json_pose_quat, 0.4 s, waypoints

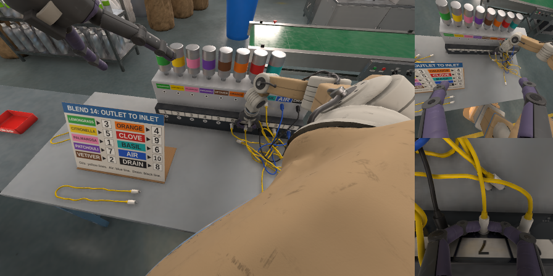R 331 -593 52, 12 -16 -98, 82 57 1, 8, tips 0 -13 129, 0 12 131. L 365 -165 555, 11 -57 -81, -83 -51 25, 126, tips 0 75 146, 0 -74 147. Base. Head -45 52. Camera 65 -54 705, 43 -43 -79, -71 -71 0
{"right": {"position": [0.331, -0.593, 0.052], "rotation": [0.093, 0.462, 0.881, -0.044], "gripper": 0.008, "thumb": [0.000, -0.013, 0.129], "index": [0.000, 0.012, 0.131]}, "left": {"position": [0.365, -0.165, 0.555], "rotation": [0.241, 0.848, -0.434, 0.186], "gripper": 0.126, "thumb": [0.000, 0.075, 0.146], "index": [0.000, -0.074, 0.147]}, "base": [0.000, 0.000, 0.000], "head": [-0.785, 0.909]}

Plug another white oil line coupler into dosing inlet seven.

{"right": {"position": [0.331, -0.593, 0.051], "rotation": [0.093, 0.461, 0.881, -0.045], "gripper": 0.000, "thumb": [0.000, 0.006, 0.116], "index": [0.000, -0.018, 0.107]}, "left": {"position": [0.366, -0.166, 0.554]}}
